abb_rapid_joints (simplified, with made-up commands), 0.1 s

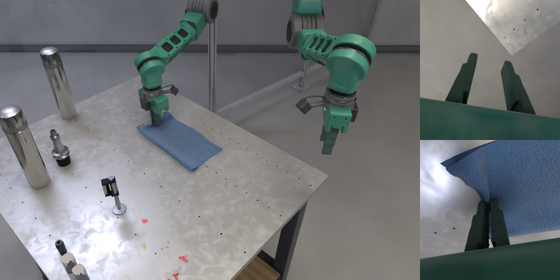R joints -19 -30 33 83 148 103 -12, 322 -128 -3, 1 0 -100, 2 100 0, 6. L joints 45 -48 59 99 124 142 24, 222 458 197, 0 0 -100, -82 -58 0, 40. Torso joints 371. Base. Camera 894 720 770, -54 -54 -64, -71 71 0
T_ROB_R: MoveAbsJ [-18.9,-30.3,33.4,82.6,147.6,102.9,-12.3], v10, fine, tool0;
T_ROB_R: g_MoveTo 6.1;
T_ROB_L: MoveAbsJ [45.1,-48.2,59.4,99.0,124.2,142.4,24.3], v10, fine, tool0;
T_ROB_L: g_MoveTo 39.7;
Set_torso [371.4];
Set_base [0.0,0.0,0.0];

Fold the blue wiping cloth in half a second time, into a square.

T_ROB_R: MoveAbsJ [-19.0,-30.2,33.0,82.1,147.9,102.4,-12.0], v50, fine, tool0;
T_ROB_R: g_MoveTo 4.7;
T_ROB_L: MoveAbsJ [45.3,-48.3,59.5,99.0,124.1,142.5,24.1], v10, fine, tool0;
